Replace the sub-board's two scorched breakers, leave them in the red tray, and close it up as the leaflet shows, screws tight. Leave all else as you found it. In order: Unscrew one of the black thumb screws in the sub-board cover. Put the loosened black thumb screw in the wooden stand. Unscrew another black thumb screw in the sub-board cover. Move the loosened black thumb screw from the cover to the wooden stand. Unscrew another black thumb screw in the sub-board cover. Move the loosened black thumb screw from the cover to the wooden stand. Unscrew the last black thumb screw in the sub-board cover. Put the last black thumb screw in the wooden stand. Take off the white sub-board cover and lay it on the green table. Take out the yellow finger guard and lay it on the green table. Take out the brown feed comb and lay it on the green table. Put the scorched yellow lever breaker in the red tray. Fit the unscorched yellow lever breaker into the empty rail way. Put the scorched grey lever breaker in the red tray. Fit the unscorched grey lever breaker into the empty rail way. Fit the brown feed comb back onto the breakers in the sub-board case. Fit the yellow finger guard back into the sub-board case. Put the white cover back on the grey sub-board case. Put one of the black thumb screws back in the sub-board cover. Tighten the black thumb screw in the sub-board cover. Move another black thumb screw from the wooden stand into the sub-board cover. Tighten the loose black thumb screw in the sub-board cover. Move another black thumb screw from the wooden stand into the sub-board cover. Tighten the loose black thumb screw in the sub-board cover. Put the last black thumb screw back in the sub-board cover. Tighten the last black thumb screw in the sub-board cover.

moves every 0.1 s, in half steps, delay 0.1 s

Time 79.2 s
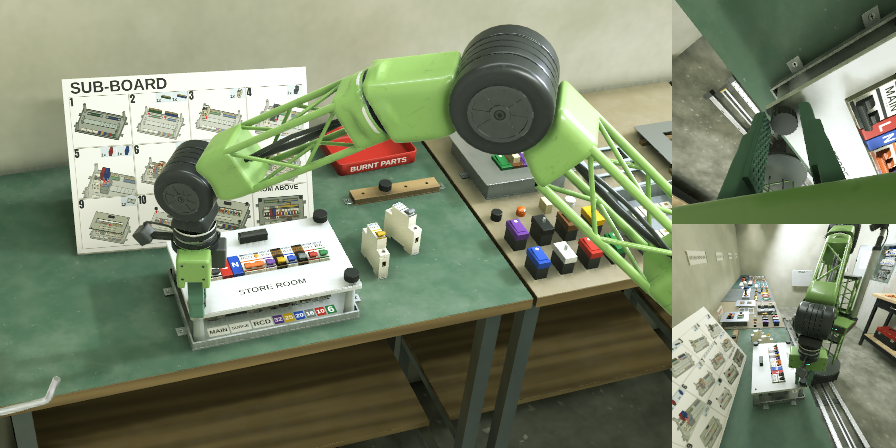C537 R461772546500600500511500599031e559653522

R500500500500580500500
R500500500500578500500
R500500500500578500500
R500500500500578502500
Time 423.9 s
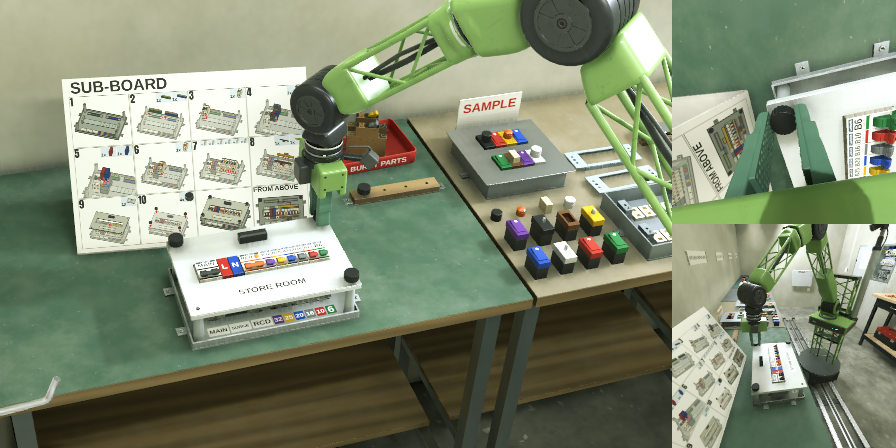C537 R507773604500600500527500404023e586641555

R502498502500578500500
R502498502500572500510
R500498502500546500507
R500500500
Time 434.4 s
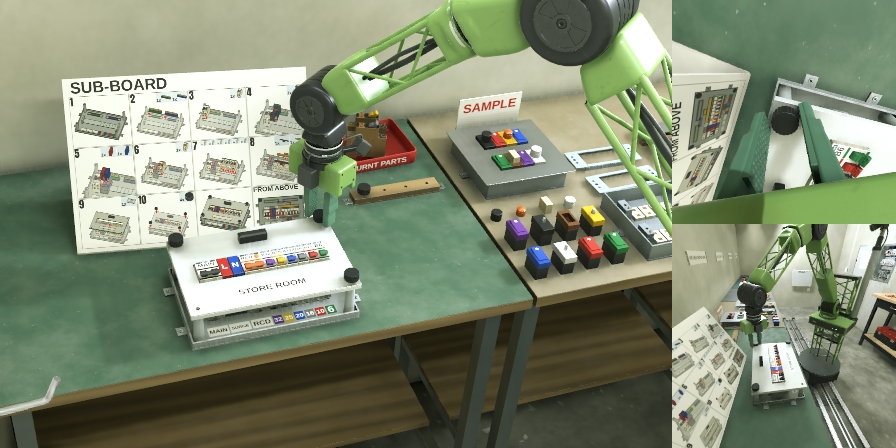C537 R507773604500600500584500446031e586641555

R500500500500422500500
R500500500500422500500
R500500500500420500500
R500500500500420500500
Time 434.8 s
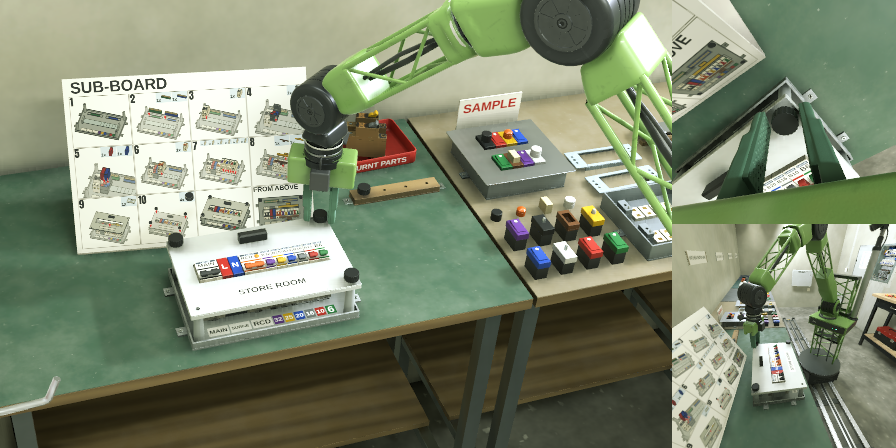C537 R507773604500600500600500504031e586641555

R500500500500422498500
R500500500500422498500
R500502500500422500500
R500500500500422500500
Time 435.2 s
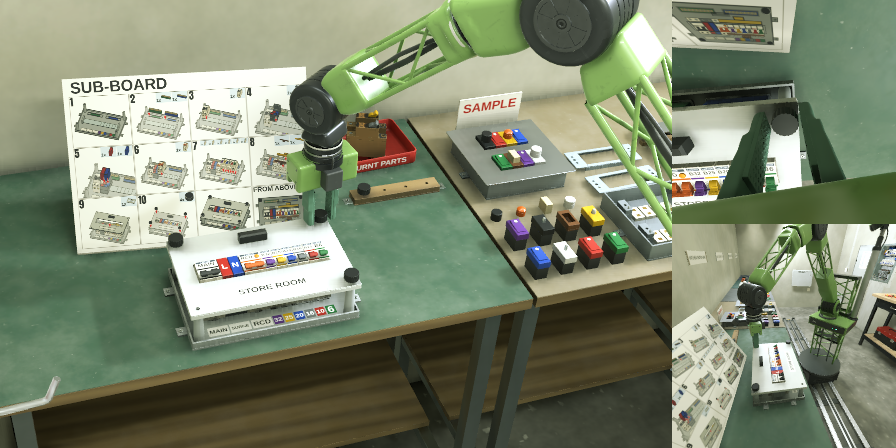C537 R507773604500600500580500560031e585641555

R500500500500420500500
R500500500500420500500
R500500502500422500500
R500500500500422500500
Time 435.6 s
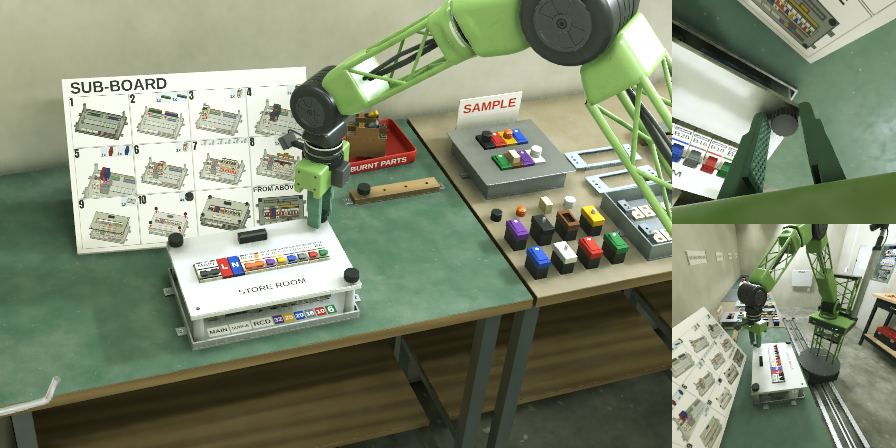C537 R507773604500600500531500595031e586641555

R500500500500422498500
R500500500500422498500
R500500500500420500500
R500500500500420500500
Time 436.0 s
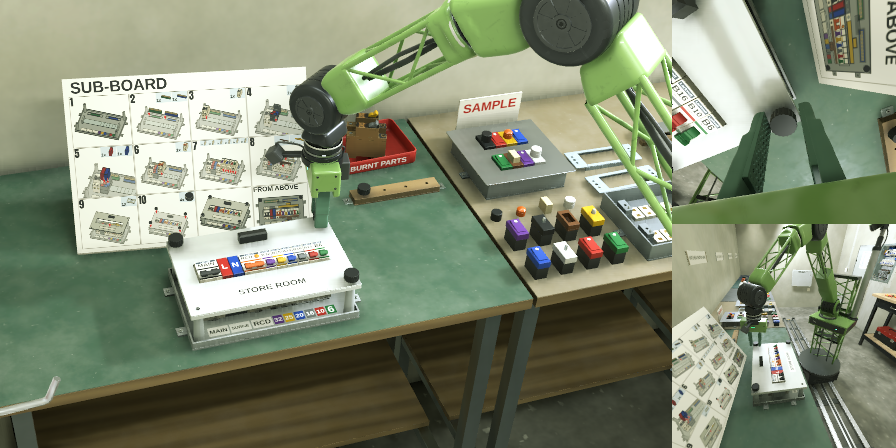C537 R507773604500600500471500596031e585641555

R500500500500422500500
R500502500500422500500
R500500500500422500500
R500498500500422500500
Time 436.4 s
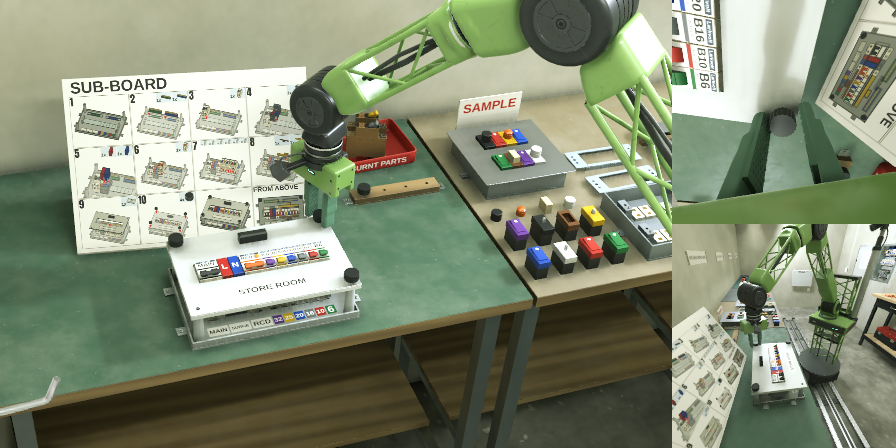C537 R507773604500600500421500562031e586641555

R500500500500420500500
R500500500500420500500
R500500500500422500500
R500500500500422500500
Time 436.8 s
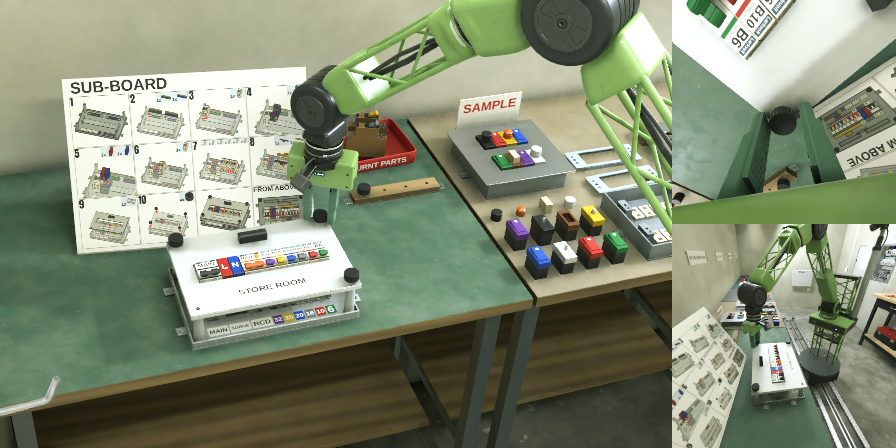C537 R507773604500600500401500513031e586641555

R500500500500422500500
R500500500500422500500
R500500500500420500500
R500500500500426500500
